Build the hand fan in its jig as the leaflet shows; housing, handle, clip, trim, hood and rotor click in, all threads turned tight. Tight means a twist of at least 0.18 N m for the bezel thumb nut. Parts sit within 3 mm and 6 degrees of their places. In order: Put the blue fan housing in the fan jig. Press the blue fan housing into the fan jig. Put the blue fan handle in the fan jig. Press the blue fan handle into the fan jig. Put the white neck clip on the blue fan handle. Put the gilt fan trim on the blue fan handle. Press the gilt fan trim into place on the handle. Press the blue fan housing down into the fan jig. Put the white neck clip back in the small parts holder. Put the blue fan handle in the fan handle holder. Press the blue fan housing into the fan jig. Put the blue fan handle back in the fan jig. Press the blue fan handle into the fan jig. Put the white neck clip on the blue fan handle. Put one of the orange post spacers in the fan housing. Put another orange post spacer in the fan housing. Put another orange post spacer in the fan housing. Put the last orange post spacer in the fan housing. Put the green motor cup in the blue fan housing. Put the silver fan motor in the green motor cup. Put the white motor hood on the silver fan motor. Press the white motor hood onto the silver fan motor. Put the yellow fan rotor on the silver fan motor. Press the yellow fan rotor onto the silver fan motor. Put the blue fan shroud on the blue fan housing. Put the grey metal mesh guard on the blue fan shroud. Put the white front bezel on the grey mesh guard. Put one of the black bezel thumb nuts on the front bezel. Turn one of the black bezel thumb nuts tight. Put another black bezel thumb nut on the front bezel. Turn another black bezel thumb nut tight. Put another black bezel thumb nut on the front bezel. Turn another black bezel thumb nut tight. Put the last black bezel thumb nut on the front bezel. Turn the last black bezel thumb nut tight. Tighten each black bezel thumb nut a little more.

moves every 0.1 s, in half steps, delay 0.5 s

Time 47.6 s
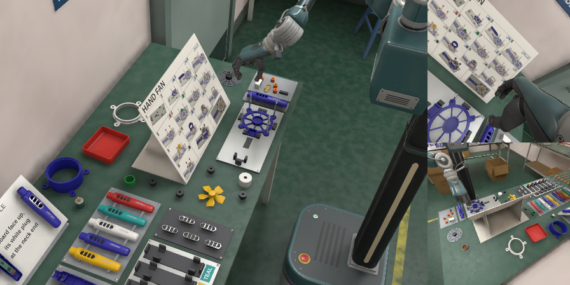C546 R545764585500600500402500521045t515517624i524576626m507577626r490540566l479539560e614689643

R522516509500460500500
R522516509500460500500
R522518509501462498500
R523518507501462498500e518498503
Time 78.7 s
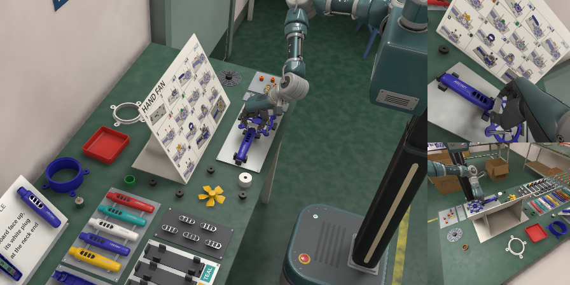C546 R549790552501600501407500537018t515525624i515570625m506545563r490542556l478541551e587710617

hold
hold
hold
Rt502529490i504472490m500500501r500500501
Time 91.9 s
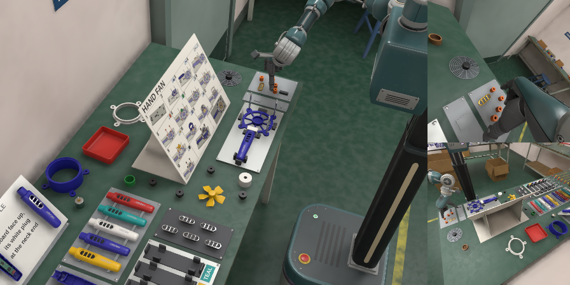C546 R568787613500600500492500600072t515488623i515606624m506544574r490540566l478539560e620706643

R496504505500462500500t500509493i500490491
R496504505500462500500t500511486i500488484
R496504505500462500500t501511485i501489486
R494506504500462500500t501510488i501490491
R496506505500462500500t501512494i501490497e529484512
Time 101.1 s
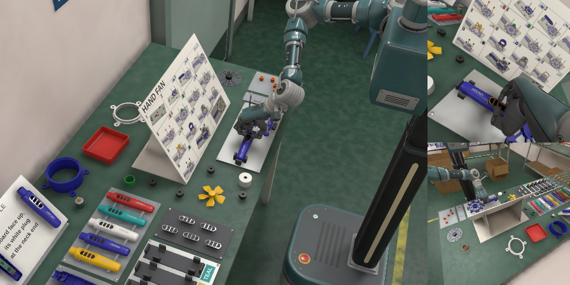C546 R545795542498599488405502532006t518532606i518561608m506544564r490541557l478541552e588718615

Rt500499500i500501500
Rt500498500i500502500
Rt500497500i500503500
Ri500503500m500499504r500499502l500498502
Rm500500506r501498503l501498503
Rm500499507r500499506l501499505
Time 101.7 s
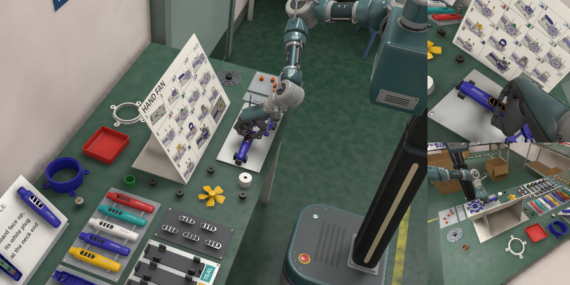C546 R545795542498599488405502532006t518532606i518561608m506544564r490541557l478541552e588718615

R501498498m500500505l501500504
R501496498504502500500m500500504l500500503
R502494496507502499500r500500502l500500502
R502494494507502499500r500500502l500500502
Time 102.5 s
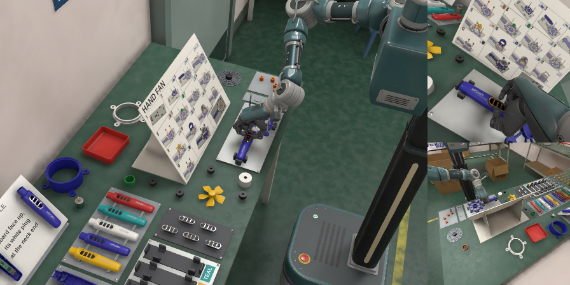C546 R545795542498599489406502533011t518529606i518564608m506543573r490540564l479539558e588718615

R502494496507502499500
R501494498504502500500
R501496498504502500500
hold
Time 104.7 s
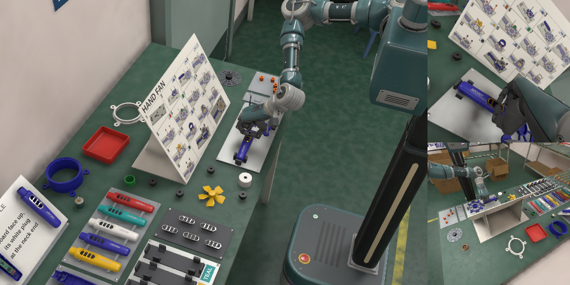C546 R545793542500600500407500536000t518536606i519553608m507544574r490540566l479539560e583716609

R503522497t501503498i501496498m500500497r500500497l500500498
R503526497i501496498l501500497
R503528497m500500497r500500497
Rm500500497r500500497l501501498
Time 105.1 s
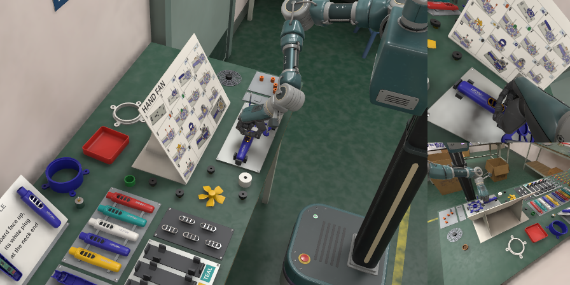C546 R545794542500600500407500536000t518540607i519552608m507544574r490540566l479539560e584716609

Rm500500497r500500497l500500498
Ri500497501m500500497r500500497l500500498
R505524498m500500497l500500498
Rm500500497r500501498l500501498
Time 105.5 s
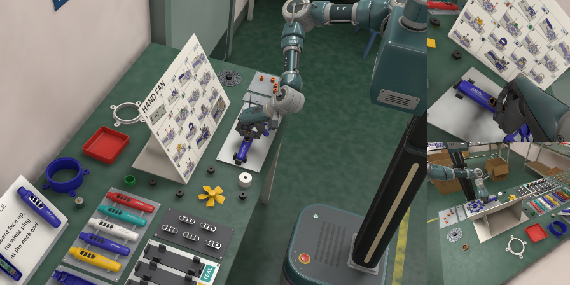C546 R545796542499600500407499536000t517540605i520551606m507544572r490540564l478539558e584718609

hold
Rm500501498l500501499
Rr500501499l500501499
hold
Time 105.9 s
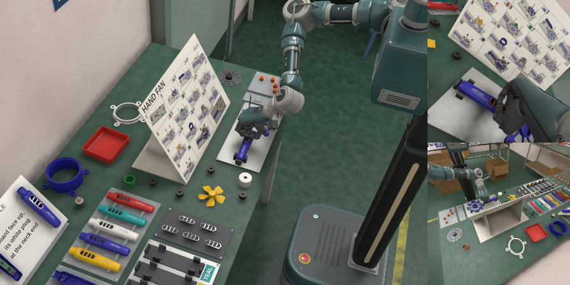C546 R544796542499600499407499536000t517540604i520550605m507544568r490540560l479540555e584718609

R507518499r500501499
R507512499r500501499
R507508499
R507504499
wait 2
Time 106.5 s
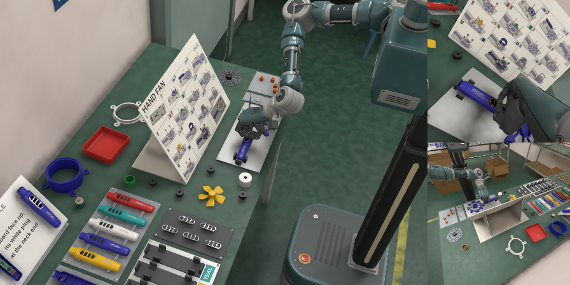C546 R544796542499600499407499536000t517540604i520551605m507545564r490541558l478542552e584718609

R504506500
Rt500501499i500500499m500499502r500500501l501499501
Rt500495500i499507500m500499505r500500503l501498503
Rt500490501i498513501m500498508r500498508l501498506
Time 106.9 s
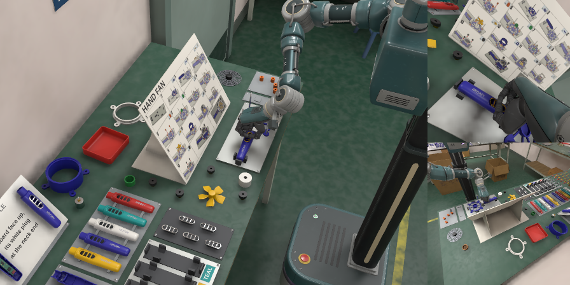C546 R545795542500600500407500536000t518540606i520551607m507545564r490542557l478542552e584718609

Rt500489503i498513502m500498505
Rt500490503i498511502m500499504l500499504
Rt500493502i498508502m500500502r500500502l500500502
Rt500493502i499502501m500501502
Rt500499500i500498500
R502496496t500502499
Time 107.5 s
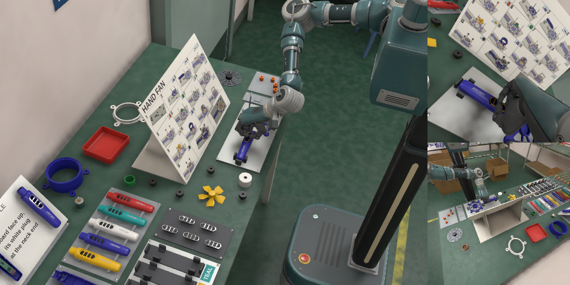C546 R545796542500600500407500536000t518537605i519556606m507543569r490541561l479540555e584718609

R502492496t500503499e496490500
R501496498
R501502498
R501504498
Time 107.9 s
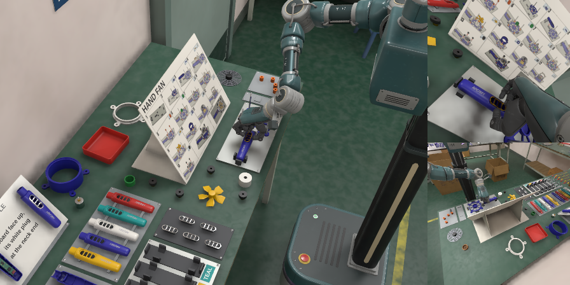C546 R545796542500600500407500536013t517527607i517567608m507542573r490540566l479539559e584718609

R501502498
hold
hold
Ri500498500
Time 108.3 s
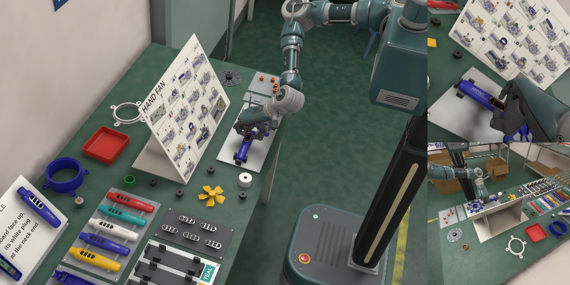C546 R545795542500600500407500536010t517529606i517565608m507543574r490540566l479539560e584717609

Rt500503500i501495500
Rt500503500i501495500
Rt500504500i500499500
Rt500500499i500498499
Rt500502498i500496498m500501498r500500498l500500498
Ri501495498m500500497r500500497
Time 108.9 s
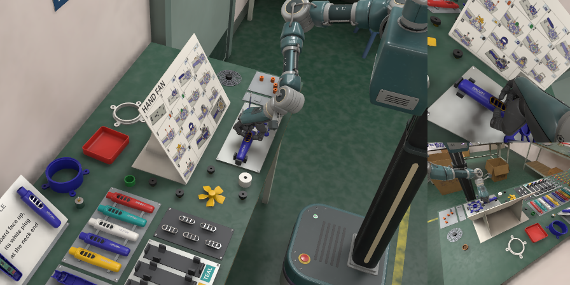C546 R545796542500600500407500536010t517529606i518564608m507543574r490540566l479539560e584717609

R502498496t501503499m500500497l501500497
R502496496m500500497r500500497
R502496496t500503499m500500497r500500497l501501498
Rt500503499i501495498m500500497l500500498
Rm500500497r499500497l500500498
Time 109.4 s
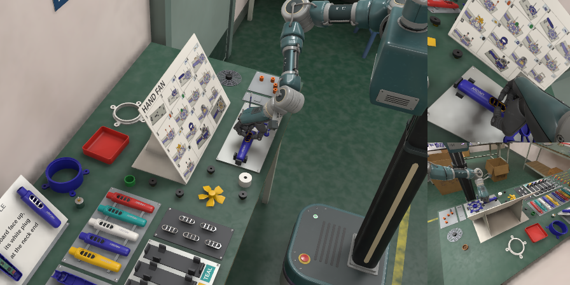C546 R545796542500600500407500536006t517531606i518561608m507544573r491540565l479539559e584717609

Rm500500497l500500498
Rt500504498m500501498r500501498l500501498
hold
hold
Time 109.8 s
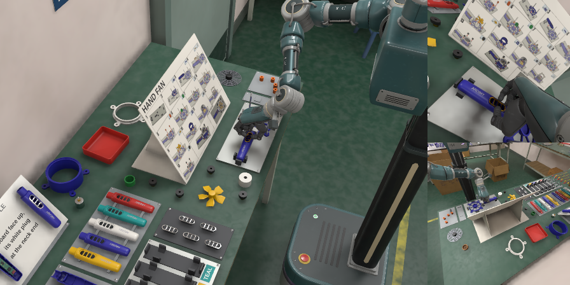C546 R545795542500600500407500536005t518532606i518561608m507543569r491540561l479540556e584717609

Rt500502499i500497499
Rt500501500i500499500
Rt500499500i500501500r500499500
Rt500498500i500502500
Rt500497500i500503500
Rt500497500i500504500m500499502r500500502l500499502
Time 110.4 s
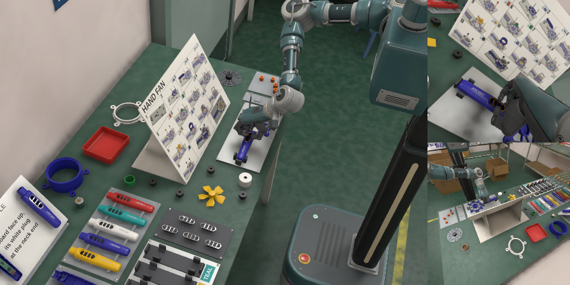C546 R545795542500600500407500536006t518532607i518561608m507544565r491541558l479540553e584717609

Rm500499505r499500503
Rm500500506r500499503l501498503
R501496498i499500499m500500506r500500502l501499503
R501490498r500500502l500500502
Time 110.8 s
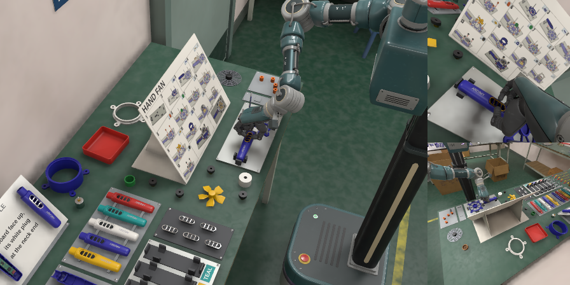C546 R545795542500600500407500536007t518531607i518562609m507544565r491540558l479540553e584717609

R501486498r500500502l500500502
R503490499m499500501r500500502l500500502
Rr500500502
hold
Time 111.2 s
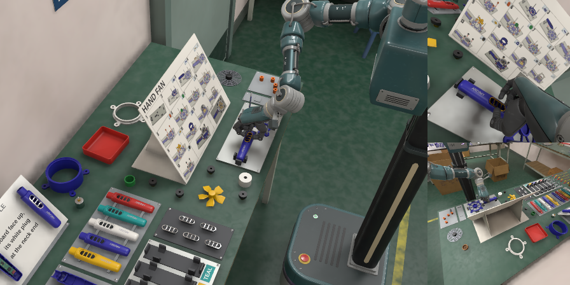C546 R545795542500600500407500536011t518529606i518565608m507544571r490539561l479539556e584717609

Rr500501501l500501501
Rr500501501
Rl500500501
hold
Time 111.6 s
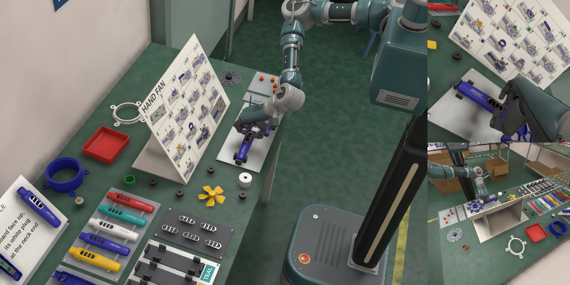C546 R545793542500600500407500536011t518529606i517565608m506543574r490539564l479538558e584716609

hold
Rt500505500i501496500
Ri501495500
hold
Rt500502500i500495500
Ri500495500
Rt500502500i501495500
Rt500503500i501495500
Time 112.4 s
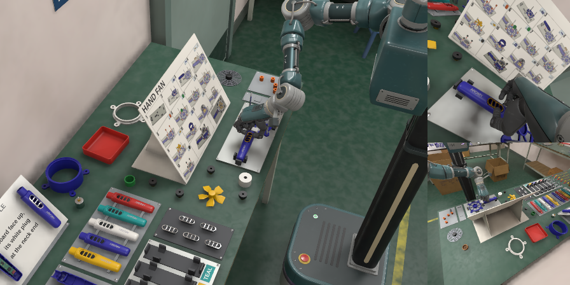C546 R545793542500600500407500536008t518531607i518563608m506543574r490540566l479539560e584716610

Rt500503500i501495500
Rt500503500i500495500
Rt500503500
R501502498t500503500
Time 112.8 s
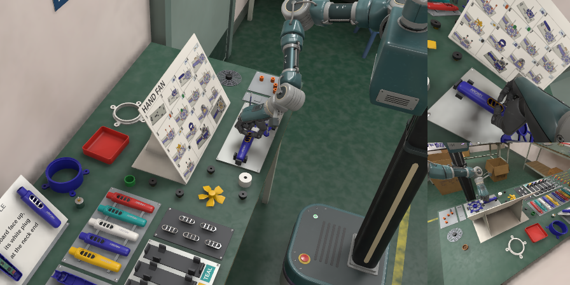C546 R545793542500600500407500536002t518534607i518558608m506543574r490540566l479539560e584716609

R501508498t500504499
R501514498t500502499i500499499
R501516498t500502498i501497498m500500499r500500499l500500499
R501516498m500500497r500500497l501500498
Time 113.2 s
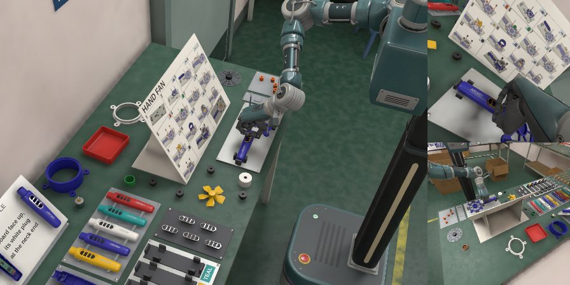C546 R545793542500600500407500536000t518537607i519552608m506543574r490540566l479539560e584716609

R502520496t500503499l501500497
R503524497t500504499i500497499m500500497r500500497
R503528497m501500497r500500497l500500497e500508494
R503532497m501500497
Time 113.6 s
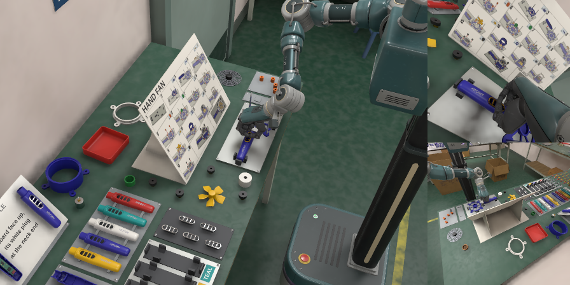C546 R545795542500600500407500536000t518539607i519551608m506543574r490540566l479539560e584717609

Rm500500497r499500497l500501498
Rm500500497l501501498
Rr500501498
R506530500m500501498l500501498
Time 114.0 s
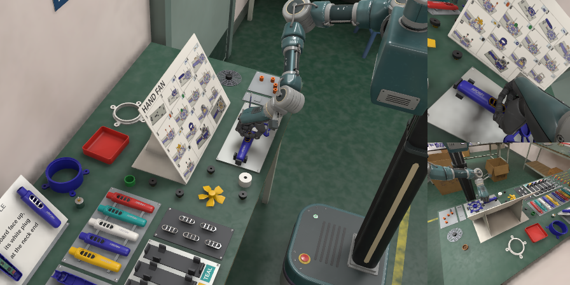C546 R545796542499600500407499536000t517540605i520550605m506543570r491540562l479539557e584718609

Rr500501499
Rr499501499
R506526500r499501499
R506518500l500501500
R506510500
R506506500
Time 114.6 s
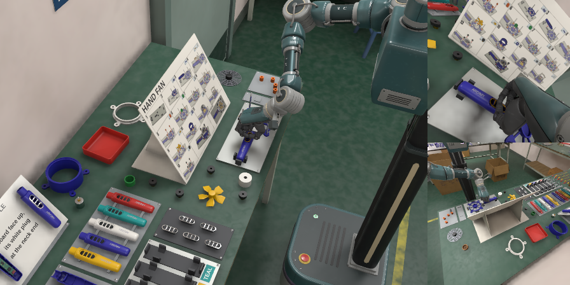C546 R544796542498600499407499536000t517540604i520551605m507544565r490541558l479541553e584718609

R506504500
hold
Rt501503499
hold
hold
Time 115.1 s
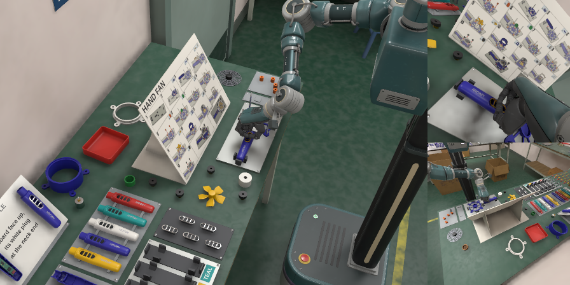C546 R544796542499600499407500536000t517540605i520551606m507544565r490542557l478541552e584717609

Rt501502499
Rt500498500i499503500m500500502r500500502l501499502
Rt500492501i498511501m500500504r500498507
Rt500489502i498515501m500498506r500499505l500499504
Rt500488503i498514502m500499507
Rt500490503i498511502r500500502
Rt500492502i499503501r500500502l500500502
